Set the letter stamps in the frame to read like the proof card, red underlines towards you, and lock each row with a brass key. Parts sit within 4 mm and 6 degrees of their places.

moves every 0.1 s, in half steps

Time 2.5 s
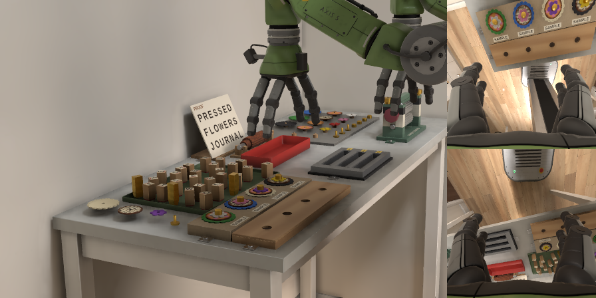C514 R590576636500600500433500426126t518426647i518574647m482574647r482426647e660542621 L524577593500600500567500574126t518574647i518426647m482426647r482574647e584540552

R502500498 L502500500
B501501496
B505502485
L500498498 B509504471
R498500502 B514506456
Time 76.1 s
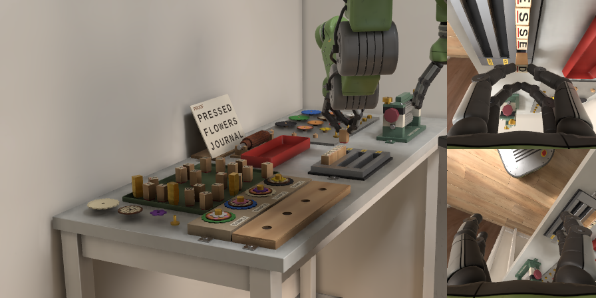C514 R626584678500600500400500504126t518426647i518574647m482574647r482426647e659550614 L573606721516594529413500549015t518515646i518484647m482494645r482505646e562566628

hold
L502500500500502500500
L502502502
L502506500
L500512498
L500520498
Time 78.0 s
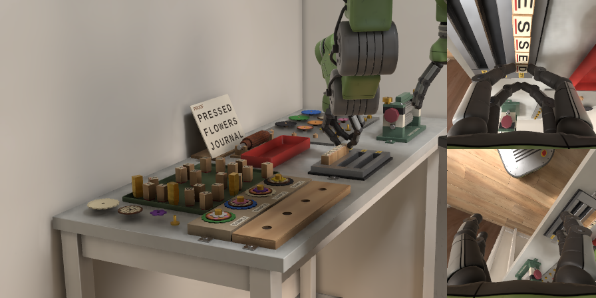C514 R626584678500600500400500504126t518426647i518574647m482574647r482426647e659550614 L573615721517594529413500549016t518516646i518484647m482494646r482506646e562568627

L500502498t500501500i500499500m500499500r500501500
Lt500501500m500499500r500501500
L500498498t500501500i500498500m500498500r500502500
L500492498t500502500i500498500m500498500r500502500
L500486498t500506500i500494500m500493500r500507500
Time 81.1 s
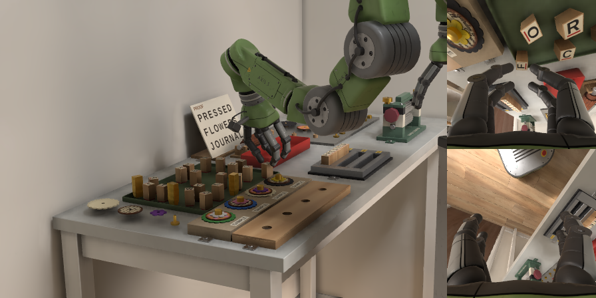C514 R625584678500600500400500504126t518426647i518574647m482574647r482426647e658550614 L522615680527594521436501577026t518521646i518480647m482480647r482520647e550573605

Li500505500m500505500r500495500
L502502498t500495500i500505500m500505500r500495500
Lt500500501i500502500m500505500r500495500
Lt500501500i500500499m500505500r500495500
Lm500505500r500495500
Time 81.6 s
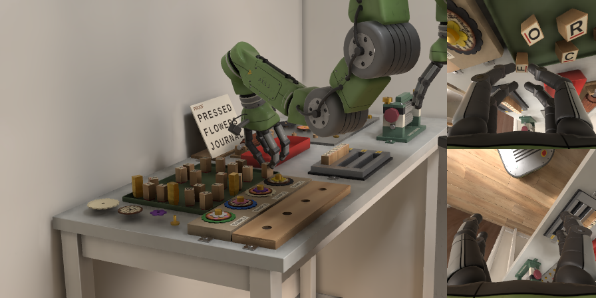C514 R625584678500600500400500504126t518426647i518574647m482574647r482426647e658550614 L522616680526594521436500577019t518518647i518483647m482488647r482512647e550573605

Lm500506500r500495500
L500498498m500506500r500495500
Li500499501m500505500r500495500
Lt500496499i500503499m500504498r500496498
Lt500492497i500509497m500509495r500491495
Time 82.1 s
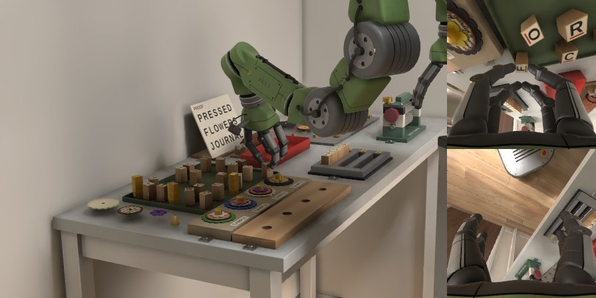C514 R625584678500600500400500504126t518426647i518574647m482574647r482426647e659550614 L522616680526594521436500577019t518517647i518483646m482494647r482507647e550573605

L502494498t500489496i500515495m500513493r500487493
L502486498
L502466498
L502450500500498500500i500513495
L504440502500490500500
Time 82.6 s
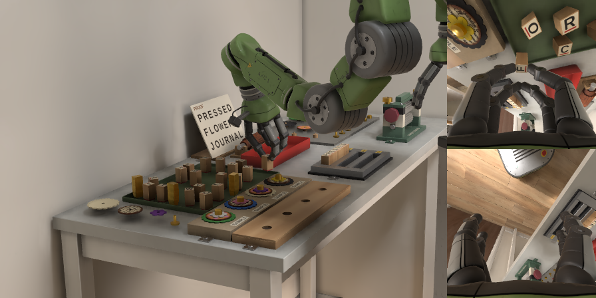C514 R625584678500600500400500504126t518426647i518574647m482574647r482426647e659550614 L523610680526594522436500577016t518515646i518484646m482495646r482506646e550571606

L508442505500478500500
L515458510500458500500e511498493
L523476513500440500500
L528490515500426500500
L530496518500416500500
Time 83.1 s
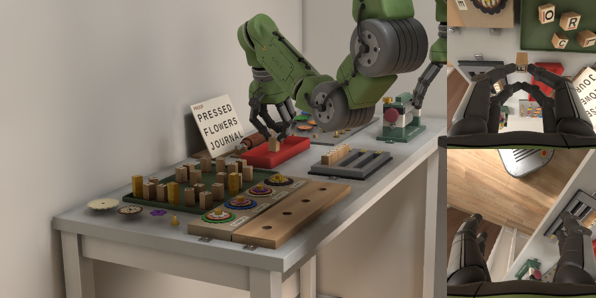C514 R625584678500600500400500504126t518426647i518574647m482574647r482426647e659550614 L526601683514594530410500543016t518515646i518484646m482495646r482506646e554571602

L532498518500410500500
L532498516500408498500
L533498512502408498500
L533498510502408500500
L536500506500408500500
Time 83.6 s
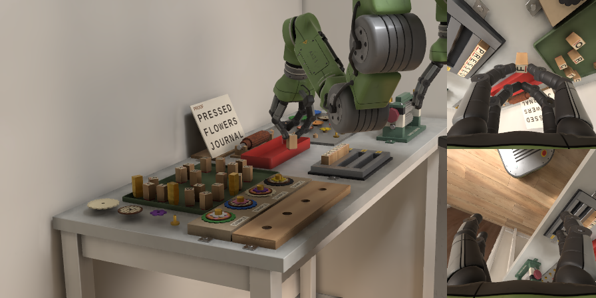C514 R625584678500600500400500504126t518426647i518574647m482574647r482426647e658550614 L533600687490594532405500470016t518515646i518484646m482495646r482506646e560570598

L536500504500408498500
L538500502500408498500e509484531
L538498502500408500500e509480541
L538498500500408500500e511474549
L540500499500406500500
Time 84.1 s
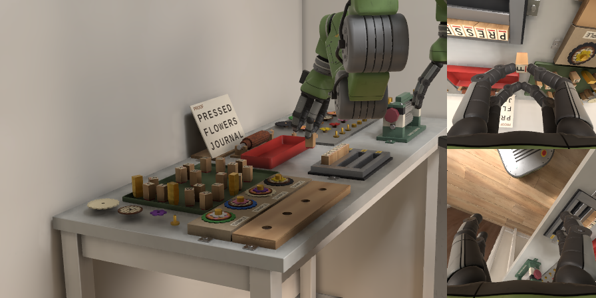C514 R625584678500600500400500504126t518426647i518574647m482574647r482426647e659550614 L543600687468594511466500406016t518515646i518484646m482495646r482506646e562565607

L543500497500408498500
L543498495502408498500
L545500495502406500500
L545504493500406500500
L545510493500412498500
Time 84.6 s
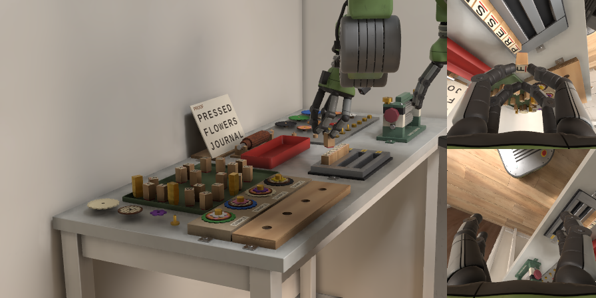C514 R626584678500600500400500504126t518426647i518574647m482574647r482426647e659550614 L555601686470594484547500412015t518515646i518484646m482495646r482506646e565551620

L541516491500418498500
L535518492500432500500
L525516495500450500500
L515512496500470500500
L506506497500484498500
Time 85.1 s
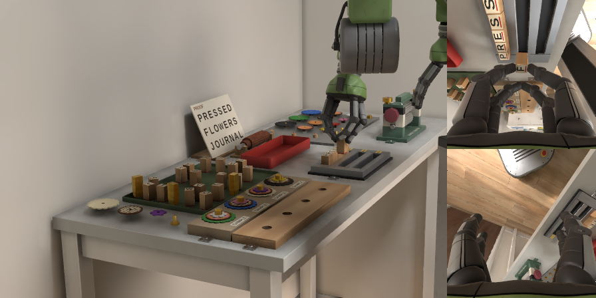C514 R626584678500600500400500504126t518426647i518574647m482574647r482426647e659550614 L563605684482594471586500448015t518515646i518484646m482495646r482506646e566543626

hold
L500500498
L500500498502500500500
hold
hold
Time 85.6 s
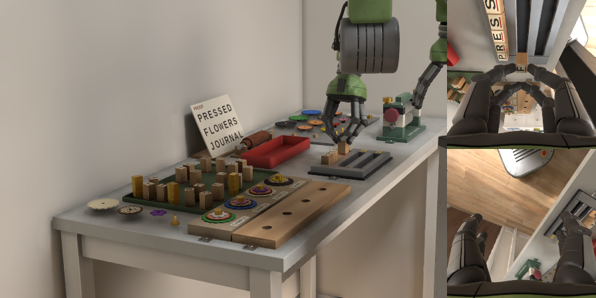C514 R626584678500600500400500504126t518426647i518574647m482574647r482426647e659550614 L564605684483594471587500451015t518515646i518484646m482495646r482506646e566543626

L498508496
L496518496
L496526496
L498526498
L500528498
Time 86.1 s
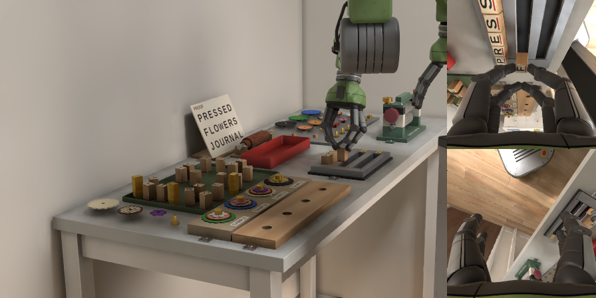C514 R626584678500600500400500504126t518426647i518574647m482574647r482426647e659550614 L563610684484594471587500451015t518515646i518484646m482495646r482506646e566545626

L500524498
L500518496
L499514494
L499508494
L498504496
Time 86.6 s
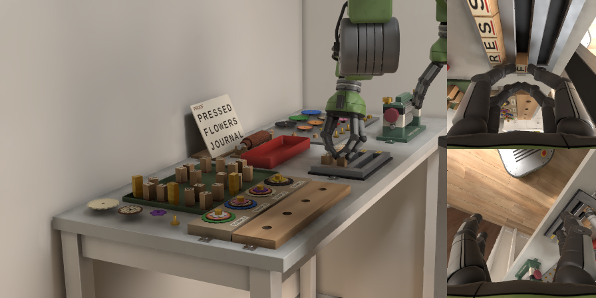C514 R626584678500600500400500504126t518426647i518574647m482574647r482426647e659550614 L563615683483594471587500451015t518515646i518484646m482495646r482506646e566548625

hold
hold
hold
L500500498t500496499i500507498m500506498r500494498
L498502498t500501500i500501500m500501500r500499500
Li500499500m500499500r500501500
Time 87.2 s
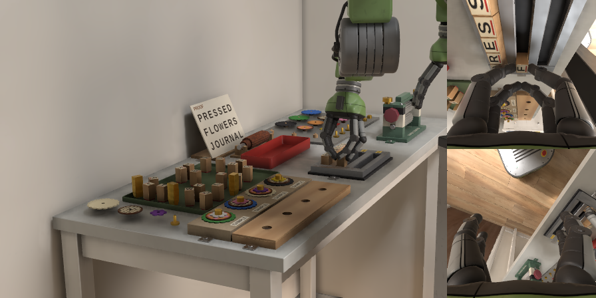C514 R626584678500600500400500504126t518426647i518574647m482574647r482426647e659550614 L563616683483594471587500451017t518517647i518484646m482494647r482507646e566548625

L500500496t500501500i500498500m500499500r500501500
L500494496t500501499i500497500m500498499r500502499
L498488498t500499499i500499500m500501499r500499499
L498484500t500504500i500495500m500494500r500506500
L498482498500502500500i500496500m500488500r500511500
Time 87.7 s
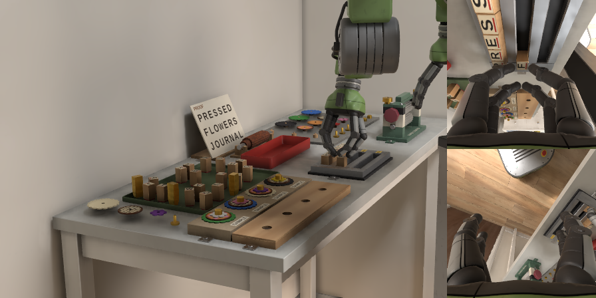C514 R626584678500600500400500504126t518426647i518574647m482574647r482426647e659550614 L563613683484594471587500451024t518520646i518480646m482490646r482511646e566547625

L492472499500508500500t500502501i500498501m500488501r500511501
L482462500498518500500
L464466502500536502500i500501500
L447480504500554502500r500502500
L431492506500570500500m500499500
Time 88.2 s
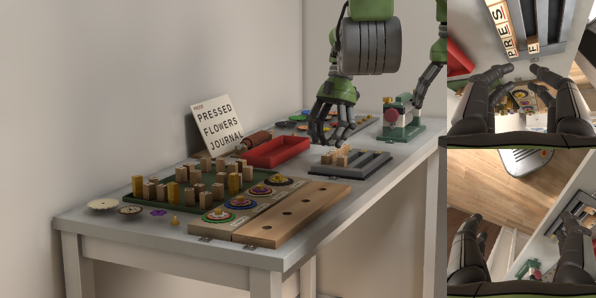C514 R626584678500600500400500504126t518426647i518574647m482574647r482426647e659550614 L554607685475594477567500426025t518520647i518480647m482480647r482520647e564547622

Re500498500 L418496509500582500500e485558468
L415500508500588500500
L415500508500590502500
L416498511500592502500
L416500511500592502500
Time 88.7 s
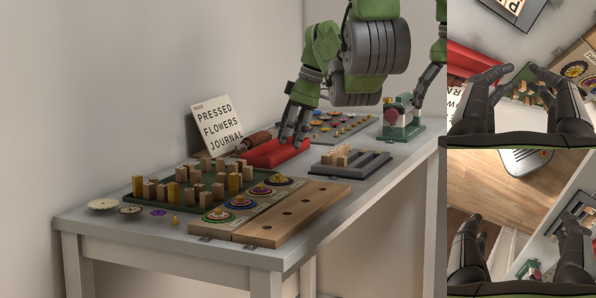C514 R626584678500600500400500504126t518426647i518574647m482574647r482426647e659549614 L531607688467594502494500400025t518520647i518480646m482480647r482520646e560561613

L418500511502592502500
L420498511502592500500
L420498511500592502500
L422500511502592502500
L425502508502592502500
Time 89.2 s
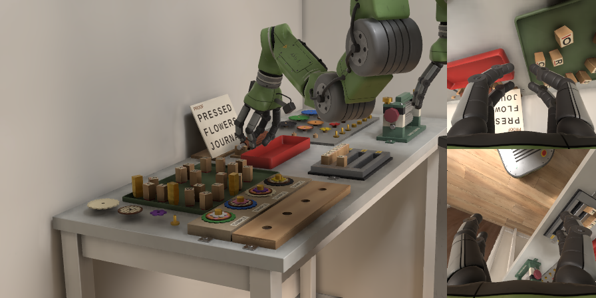C514 R625584678500600500400500504126t518426647i518574647m482574647r482426647e659549614 L511607693479594526422501437025t518520647i518480646m482480647r482521646e554567608

L427502506500592502500
L429506506500588502500
L435508505502580500500
L447510502502566500500
L462508500500550502500
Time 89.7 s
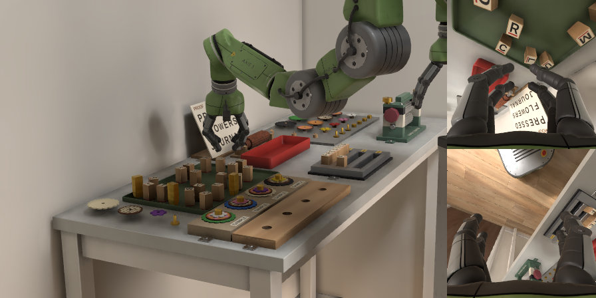C514 R625584678500600500400500504126t518426647i518574647m482574647r482426647e659549614 L494609695502594534400501502025t518520647i518480646m482480647r482521646e542566614

L478506500500530502500
L490502499500514502500
hold
hold
hold
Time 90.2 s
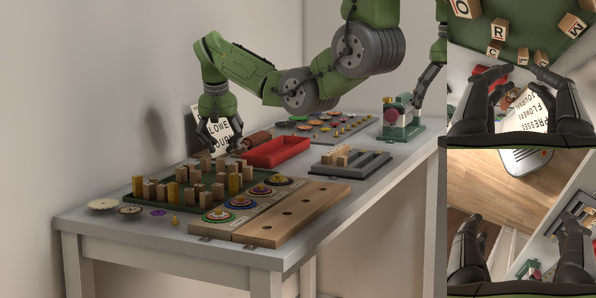C514 R625584678500600500400500504126t518426647i518574647m482574647r482426647e659549614 L492610695504594533401500512025t518520647i518480646m482480647r482521646e539565616

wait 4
L502498498
L504498498
hold
hold
hold
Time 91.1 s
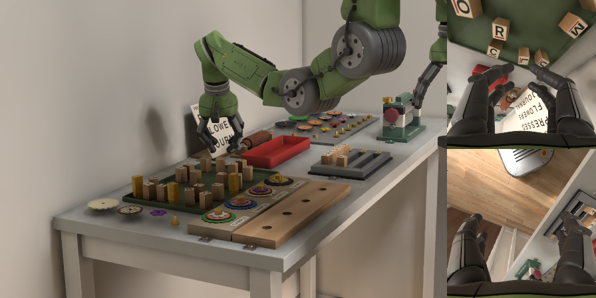C514 R625584678500600500400500504126t518426647i518574647m482574647r482426647e659549614 L493610695504594533401500512025t518520647i518480646m482480647r482521646e539565616

L500510498
L500520496
L500526496
L500522498t500497500i500502500m500503500r500498500
L500516498t500494500i500505500m500506500r500495500
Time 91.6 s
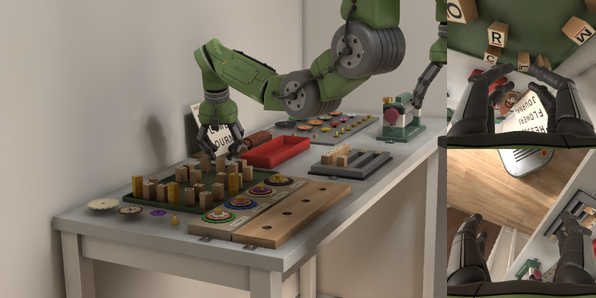C514 R625584678500600500400500504126t518426647i518574647m482574647r482426647e659549614 L492614694504594533401500512025t518520647i518480646m482480647r482520646e539566615

hold
L500500498t500494500i500505500m500506500r500495500
Lt500500499i500499500m500506500r500495500
Lt500500499m500506500r500495500
Li500500499m500506499r500495500
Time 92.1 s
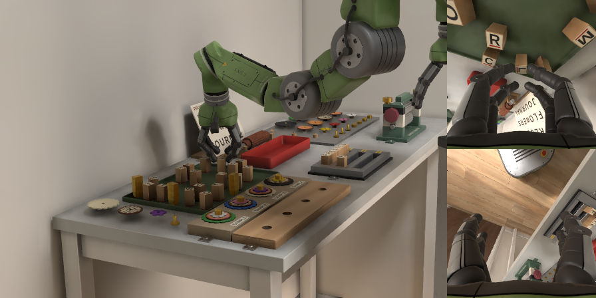C514 R625584678500600500400500504126t518426647i518574647m482574647r482426647e659549614 L492616694504594533401500512019t518516647i518482647m482489647r482513647e539567615

Lm500506500r500495500
Lm500505500r500495500
Lr500495500
Lt500499500i500502500m500502499r500498499
Lt500495498i500507498m500507496r500494497
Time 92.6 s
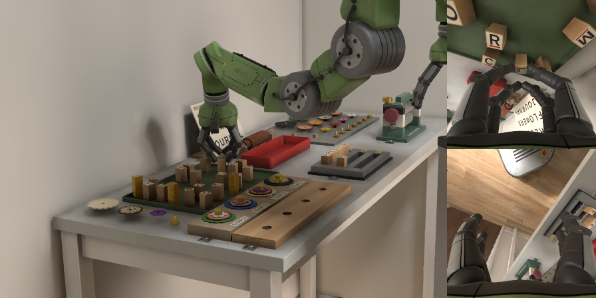C514 R625584678500600500400500504126t518426647i518574647m482574647r482426647e659549614 L492616694504594533401500512019t518516647i518482647m482494647r482508647e539567615

L502498500t500492497i500512496m500512494r500489494
Lt500491496i500513495m500513493r500488494
L502494498t500491497r500488494
L502486498
L502466498
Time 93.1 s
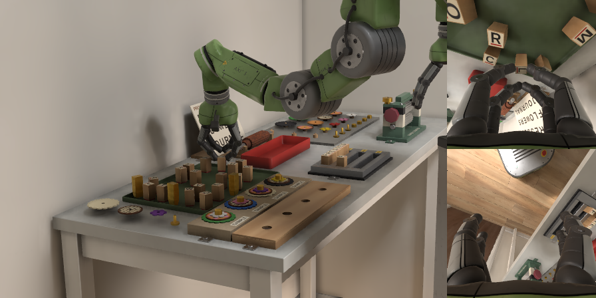C514 R625584678500600500400500504126t518426647i518574647m482574647r482426647e659549614 L492614694504594533401500512016t518515646i518483646m482496646r482507646e539566615

L504450498
L516442498500502500500
L534442498500504500500
L563456499500508500500
L589474500500510500500
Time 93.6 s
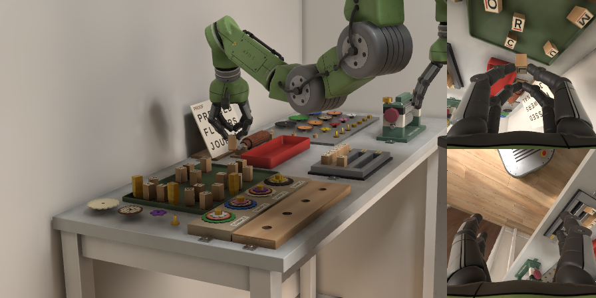C514 R625584678500600500400500504126t518426647i518574647m482574647r482426647e659549614 L502601694505594533401500516016t518515646i518483646m482496646r482507646e542564615

L611490500500514498500e545514479
L625496500500516498500e548516471
L633500499498516498500e548512469
L635500501500516498500e544508469
L635502501500516498500e538508470
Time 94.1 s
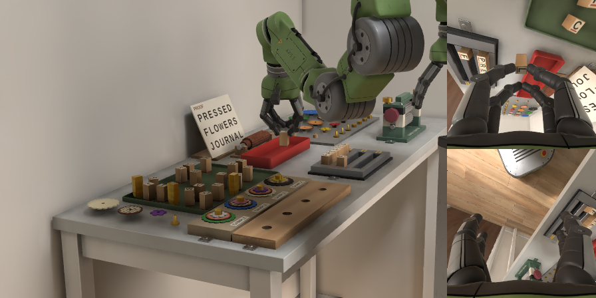C514 R625584678500600500400500504126t518426647i518574647m482574647r482426647e659549614 L535600694509594533404500529016t518515646i518483646m482496646r482507646e554567607

L635506499500516498500e533508474
L629512498500514498500e527508479
L619518499500514498500e522508482
L597520499500512498500e515506488
L573518498500508498500e511506495
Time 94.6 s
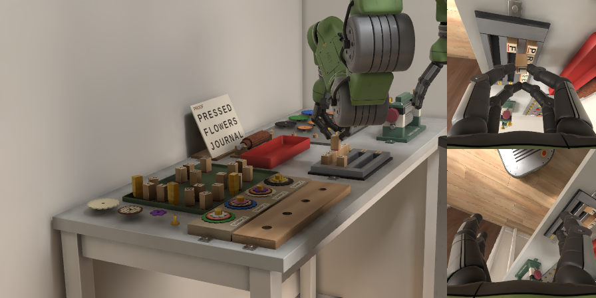C514 R626584678500600500400500504126t518426647i518574647m482574647r482426647e659549614 L565604694513594531408500539016t518515646i518483646m482496646r482507646e561569601

L543514497498506498500
L520506498
L508500499
hold
hold
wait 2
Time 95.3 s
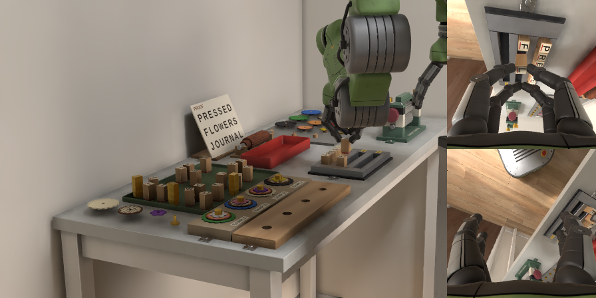C514 R626584678500600500400500504126t518426647i518574647m482574647r482426647e659550614 L569606694514594530409501541016t518515646i518483646m482496646r482507646e562569601

hold
hold
L498500498
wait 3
L502500500502512500500
L502502502502522500500
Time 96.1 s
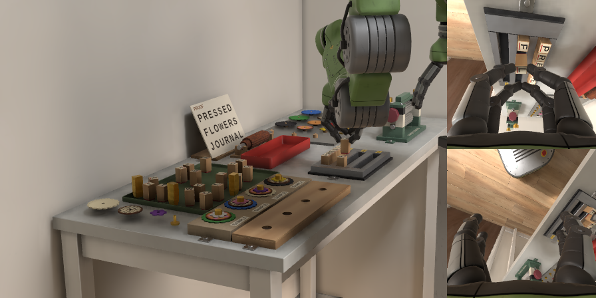C514 R626584678500600500400500504126t518426647i518574647m482574647r482426647e659550614 L569606694515594530410501544016t518515646i518483646m482496646r482507646e561569601

L502508502500518500500
L502514500
L500522498
L500526498
L500526498
